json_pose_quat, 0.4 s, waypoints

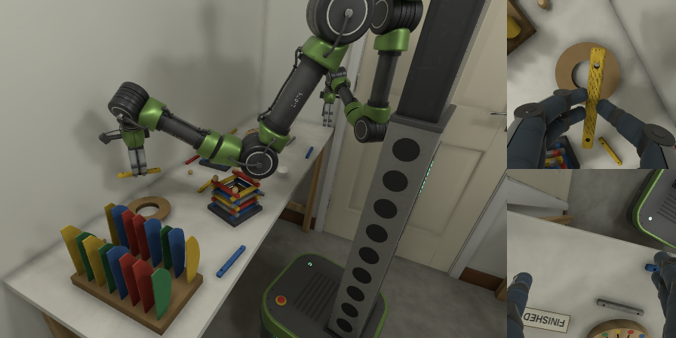R 345 -450 903, 0 0 -100, -54 84 0, 126, tips 0 -75 145, 12 75 147, -12 74 147. L 501 496 938, 0 1 -100, 89 -45 -1, 8, tips 0 13 145, 12 -12 147, -12 -12 147. Base. Camera -204 877 1381, 52 -70 -50, -78 -62 5
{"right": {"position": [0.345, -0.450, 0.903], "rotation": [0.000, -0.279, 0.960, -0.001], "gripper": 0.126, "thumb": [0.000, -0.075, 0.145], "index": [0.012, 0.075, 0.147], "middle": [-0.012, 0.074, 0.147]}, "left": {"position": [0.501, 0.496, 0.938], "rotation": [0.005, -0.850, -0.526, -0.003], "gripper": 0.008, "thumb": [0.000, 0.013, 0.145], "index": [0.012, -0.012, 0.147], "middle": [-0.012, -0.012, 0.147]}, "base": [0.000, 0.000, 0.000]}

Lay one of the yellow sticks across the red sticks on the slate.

{"right": {"rotation": [0.001, -0.279, 0.960, 0.000], "index": [0.012, 0.074, 0.147], "middle": [-0.012, 0.073, 0.147]}, "left": {"position": [0.521, 0.333, 0.930], "rotation": [0.000, -0.954, -0.301, -0.003], "gripper": 0.000, "thumb": [0.000, -0.007, 0.135], "index": [0.012, 0.004, 0.140], "middle": [-0.012, 0.004, 0.139]}}
